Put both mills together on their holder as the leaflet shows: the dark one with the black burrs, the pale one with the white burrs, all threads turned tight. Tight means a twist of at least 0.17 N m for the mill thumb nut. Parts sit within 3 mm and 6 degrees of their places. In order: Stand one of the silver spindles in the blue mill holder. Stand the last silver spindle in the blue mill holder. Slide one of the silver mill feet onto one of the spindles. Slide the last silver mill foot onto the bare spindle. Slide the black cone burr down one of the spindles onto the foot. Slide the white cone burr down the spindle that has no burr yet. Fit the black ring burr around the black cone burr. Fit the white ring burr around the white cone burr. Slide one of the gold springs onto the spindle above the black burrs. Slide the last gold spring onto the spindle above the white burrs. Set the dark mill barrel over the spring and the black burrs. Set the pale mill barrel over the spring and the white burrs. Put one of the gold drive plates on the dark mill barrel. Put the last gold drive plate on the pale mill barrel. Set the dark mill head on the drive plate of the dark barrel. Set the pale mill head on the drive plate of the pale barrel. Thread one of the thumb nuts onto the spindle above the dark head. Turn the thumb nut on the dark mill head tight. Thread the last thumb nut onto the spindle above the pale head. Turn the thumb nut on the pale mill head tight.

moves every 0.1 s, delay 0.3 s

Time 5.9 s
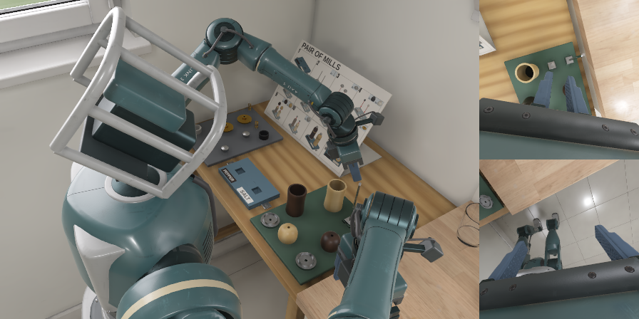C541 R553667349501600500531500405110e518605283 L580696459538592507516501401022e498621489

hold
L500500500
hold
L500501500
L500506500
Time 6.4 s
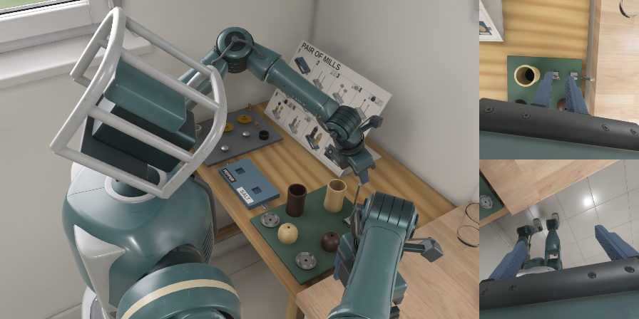C541 R553667349501600500531500405110e518604283 L584699461539591515534501406022e501624488

L499513500499500500500
L499520500
L500525500e505516503
L500527500e506522505
L500525501
L500521500
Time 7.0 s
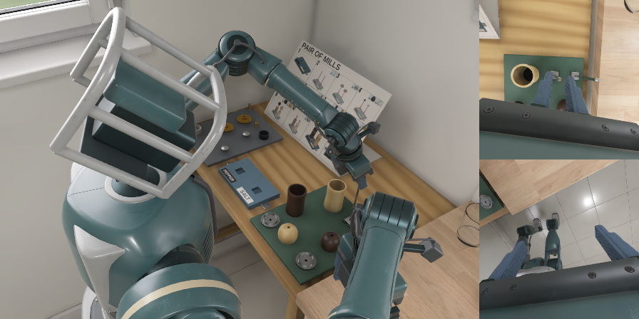C541 R553667349501600500531500405110e518605283 L583707461539591514534500406022e503628489

L500517500
L501509500
L500503500
hold
hold
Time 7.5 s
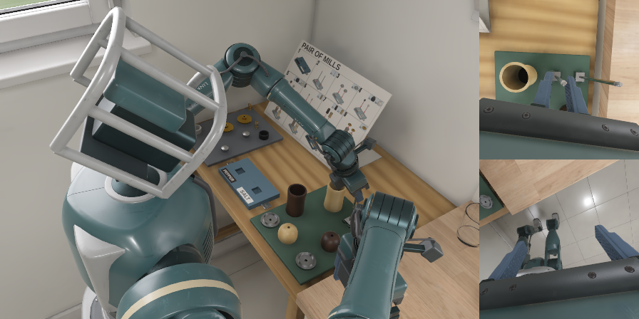C541 R554667349501600500531500405110e518604283 L583717461539591514534500406022e505635490

L500500500500500500478
hold
hold
hold
hold
hold
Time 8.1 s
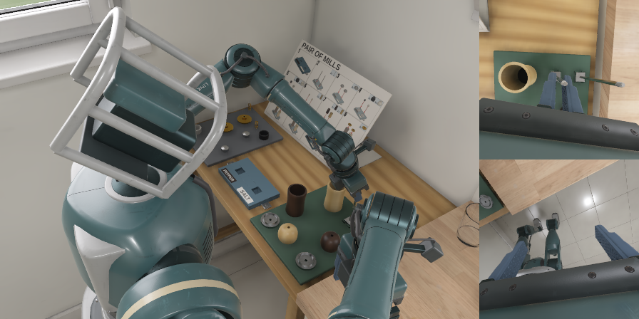C541 R553667349501600500531500405110e518604283 L583717461539591514534500406006e505635490

L500498500
L500492500
L500483500
L499468500
L497455502
L493447505
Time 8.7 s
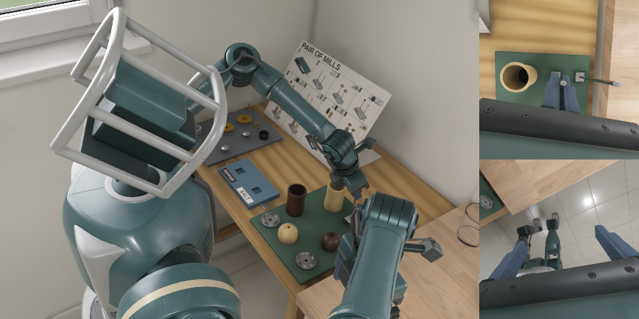C541 R554667349501600500531500405110e518604283 L583714461539591514534500406005e504633490

L488447508500500501500e480475506
L480451513e474476510
L471460519501500502500
L462474526501500503500
L456489530501500503500
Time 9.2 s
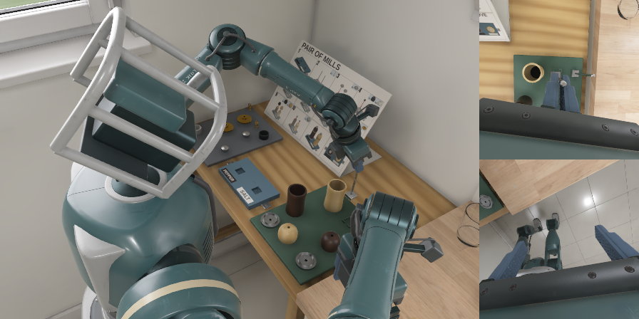C541 R554667349501600500531500405110e518604283 L578688465539591515534501406005e494621494

L454503531500500503500
L454513531500500503500
L454519531501500503500
L455521529501500503500
L455521529501500503500e455531519
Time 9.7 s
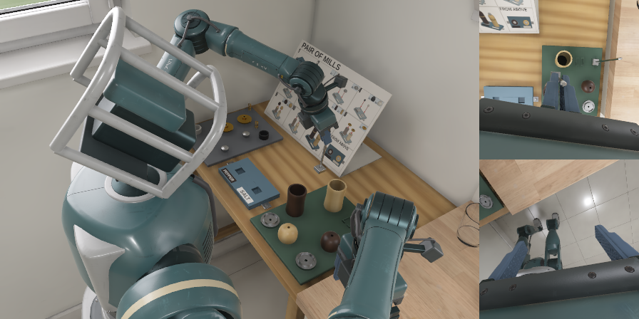C541 R553667349501600500531500405110e518604283 L556683480535593515534503406005e472622507

L455522529501500503500e453539517
L456522530501499503500e454538511
L457521529501499503500
L459520527500500503500
L461520525500500503500
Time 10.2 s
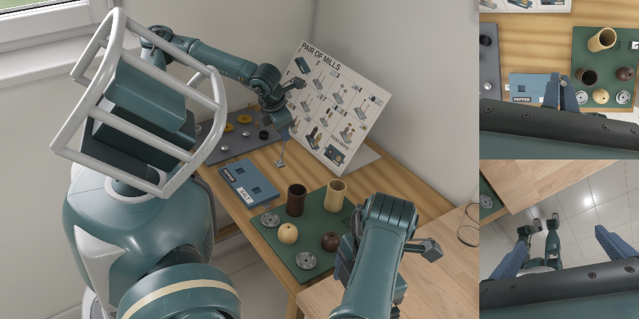C541 R553667350501600500531500405110e518604283 L532695496530594517534506406005e447639517

L466520523501500503500
L471519520
L481516513
L490513506
L497508502500500501500
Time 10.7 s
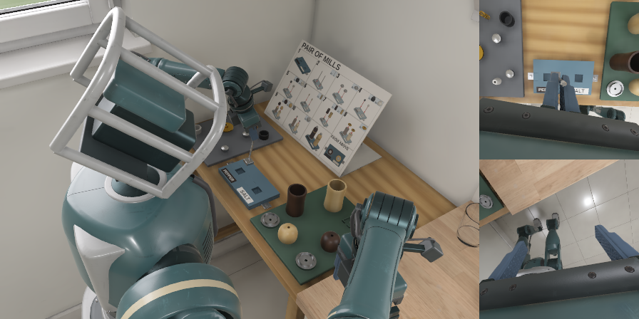C541 R553667349501600500531500405110e518605283 L512705509526595518533509406005e425656515

hold
hold
hold
L499506501
L498512502
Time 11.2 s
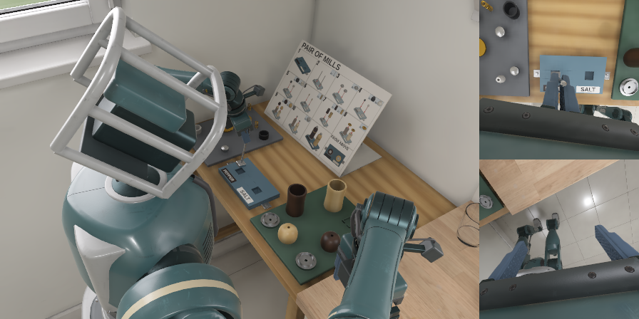C541 R554667349501600500531500405110e518604283 L510709511525595518533509406005e422658514

L498514501
L499511500
L500508500
L501505500
L502502499
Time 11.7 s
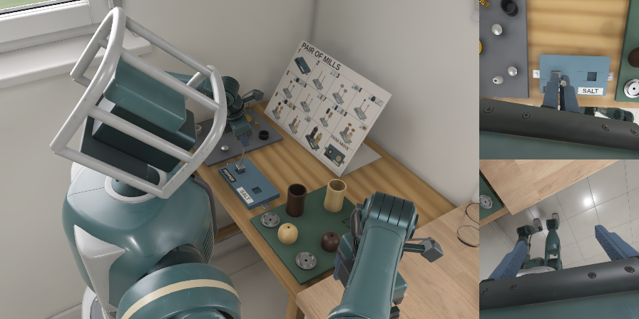C541 R553667349501600500531500405110e518604283 L509714511525595518533509406005e421659514

L502501499
L500502500500500497500e494500499
L496504501499500494500
L493505501498500492500
L492504502498500491500
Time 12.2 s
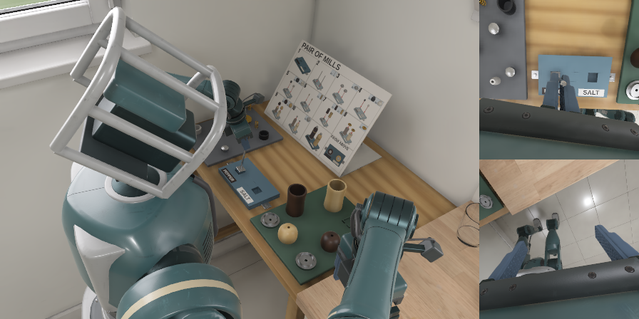C541 R554667349501600500531500405110e518605283 L510716511526595518533509406005e422658514

L493503502498500493500
L494502501499500495500
L497501501499500497500
hold
hold
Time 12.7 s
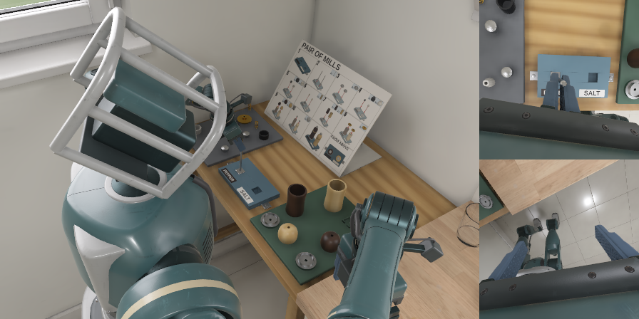C541 R553667349501600500531500405110e518605283 L506718512539591515534501406005e410664508

L500500500
L500500500500500500517
hold
hold
hold
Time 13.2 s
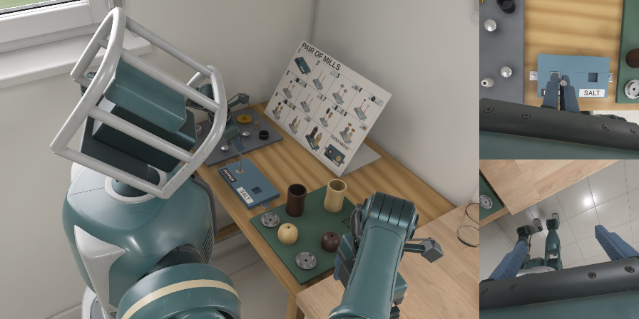C541 R554667349501600500531500405110e518605283 L506718512540591515534500406009e409664508

L499500500
L494496498
L489491494
L487484487
L491479479
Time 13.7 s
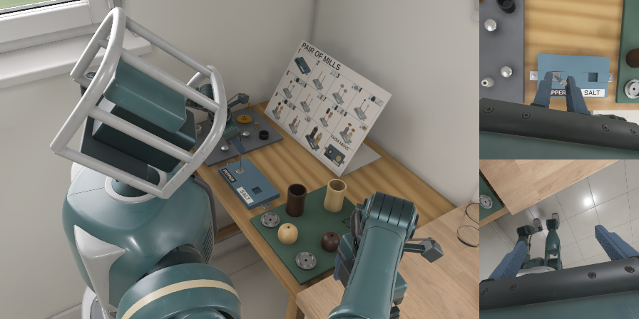C541 R554667349501600500531500405110e518605283 L505717512540591515534500406022e408665507

L506479473
L523482469
L537486467500501500500
L544490468
L547493469
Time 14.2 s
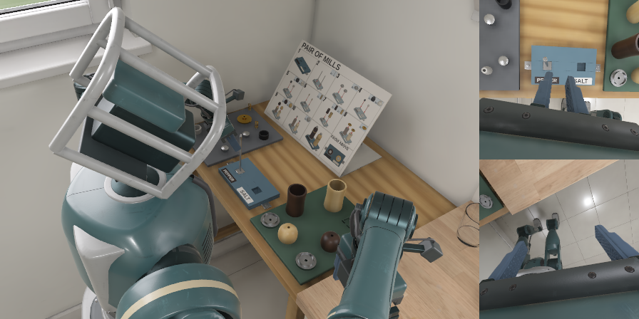C541 R553667349501600500531500405110e518605283 L505707500540591515534501406022e411663509

L549494470500501500500e570464514
L550494471
L549493472
L548494470499501500500
L549494470
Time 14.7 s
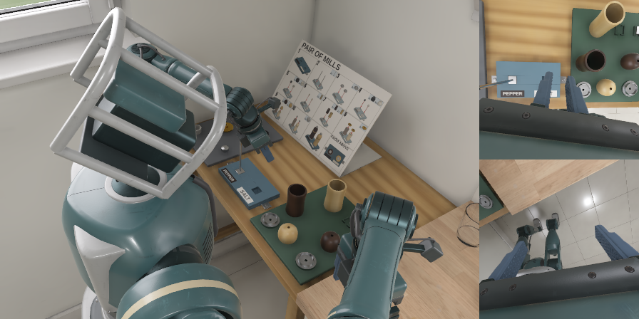C541 R554667349501600500531500405110e518605283 L530703484540590515533501406022e447645518

L549494471e557483481
L549494471500501499500
L549493471
L549494471500501500500
L549495471500501500500
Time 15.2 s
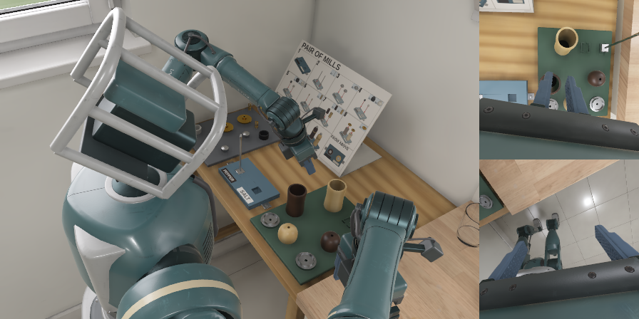C541 R554667349501600500531500405110e518604283 L556700468540591514532500405022e479635509

L549496471
L547497473500501499500e538500464
L543500476
L531503483
L518506490
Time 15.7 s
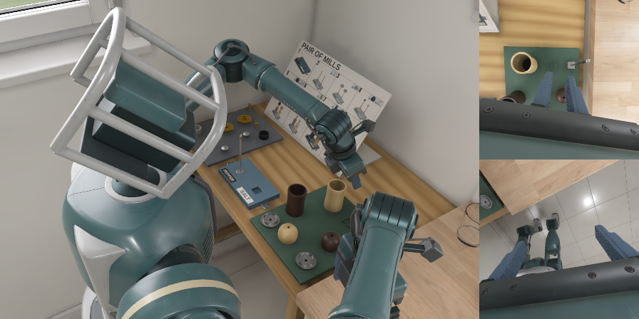C541 R554667349501600500531500405110e518605283 L582698452540591513531500405022e503634491

L508504497
hold
hold
hold
hold
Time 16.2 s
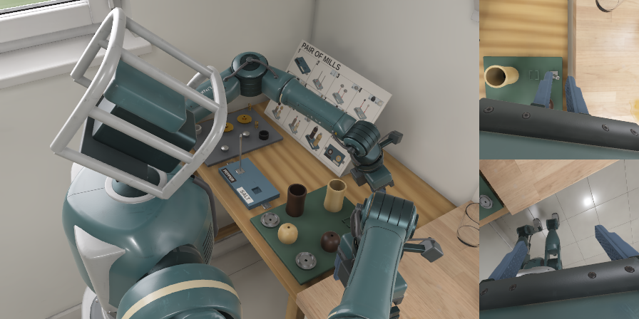C541 R553667349501600500531500405110e518605283 L592700447540591513530500405022e510636483

L500506501501501500500
L500513501
L500521500
L500524500
L500526500
L500525500
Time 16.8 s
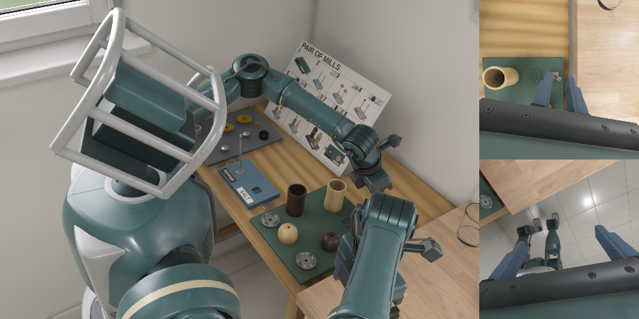C541 R553667349501600500531500405110e518605283 L592705447540590514529501404022e511639483

L500521499
L500516500
L500509500
hold
hold
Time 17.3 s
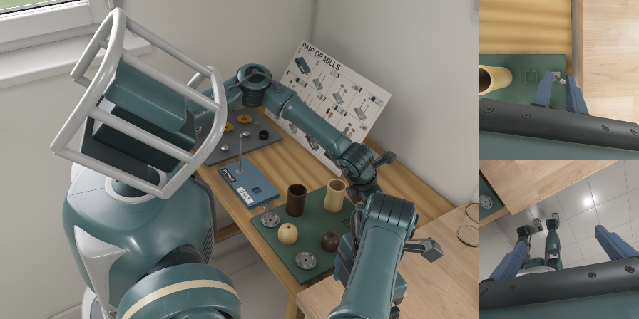C541 R554667349501600500531500405110e518605283 L592717447540590513529501404022e512645483

L500499500500500500478
hold
hold
hold
hold
hold
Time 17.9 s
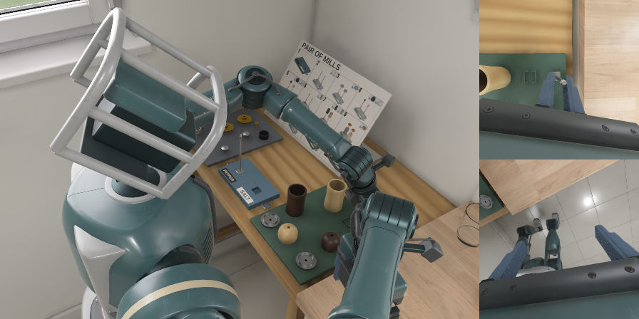C541 R553667349501600500531500405110e518605283 L592717447540590513529501404006e512645483

L500499500
L500494500
L500485501
L497472502
L492462504500500501500
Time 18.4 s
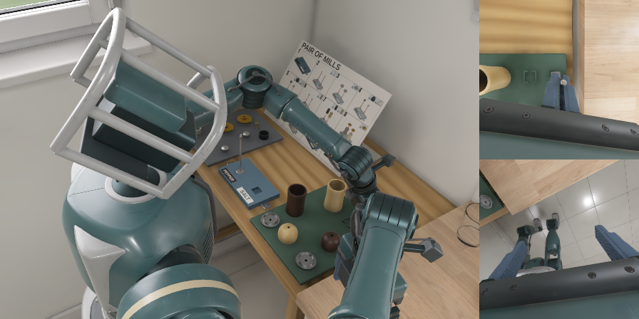C541 R554667349501600500531500405110e518605283 L592717447540590513529501404005e512645483

L482458510e483474514
L473461517501500502500
L465468522501500502500
L460475524500500503500
L457481525500500503500
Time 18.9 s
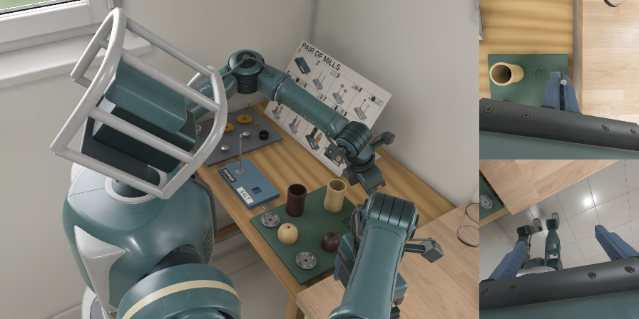C541 R554667349501600500531500405110e518605283 L585698451539591514529502404005e505634489

L456485526501500503500
L455490527501500504500
L454492528501500504500e458498523
L454493528501500503500e455500522
L454494528501500503500
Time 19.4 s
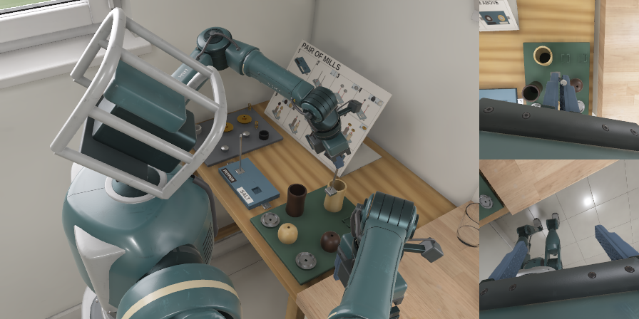C541 R553667349501600500531500405110e518605283 L562688465535592515529504404005e485630504

L454495528501500504500
L455498527501500504500
L459504524501500503500
L464512522501500503500
L471521518
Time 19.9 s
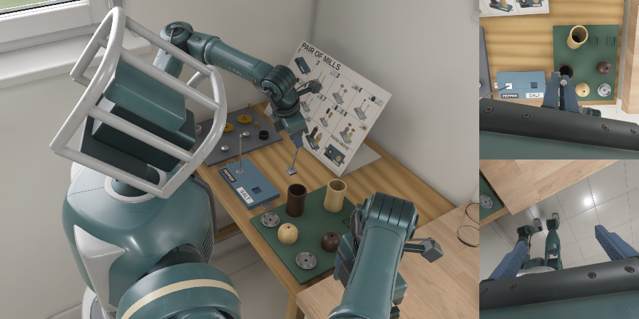C541 R554667349501600500531500405110e518604283 L538685480530594516529508404005e461633514

L478527514500499502500
L484530509
L490530506500500501500
L494529503
L497527501
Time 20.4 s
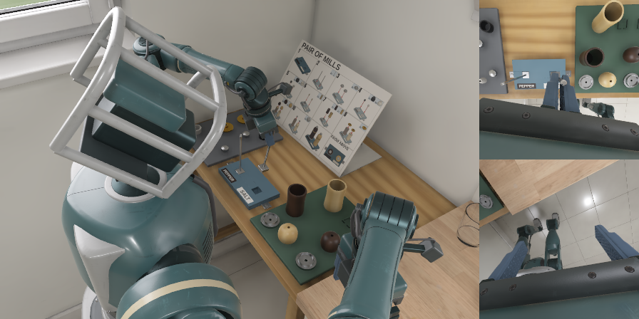C541 R553667349501600500531500405110e518604283 L524696488527595517529509405005e445644518

L499521501
L499515500e501501500
L500508500e501499500
Le500497500
L500500500
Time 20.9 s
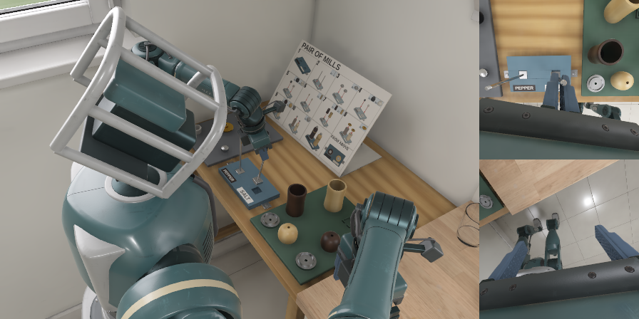C541 R554667349501600500531500405110e518604283 L522708489526595517528509405005e444647518

hold
L499501500
L499506500
L499511500
L499512501
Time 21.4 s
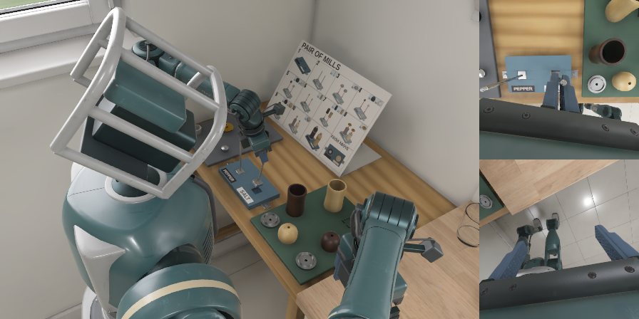C541 R553667349501600500531500405110e518605283 L522709489526595517528509405005e444647518

L500511500
L500508500
L500505500
L502503500
L503502499
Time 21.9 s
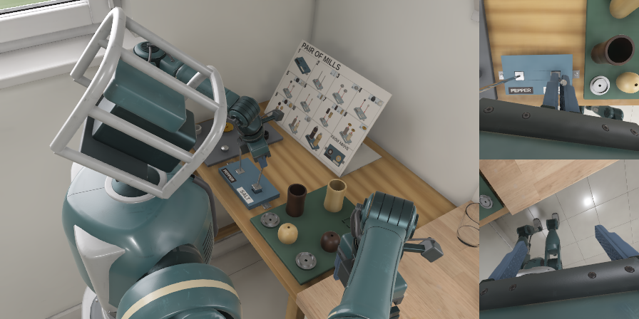C541 R554667349501600500531500405110e518605283 L522715489526595517528509405005e444648518

L500502500499500497500
L496503502498500494500
L493504503498500492500
L492504502498500492500
L493504502498500493500
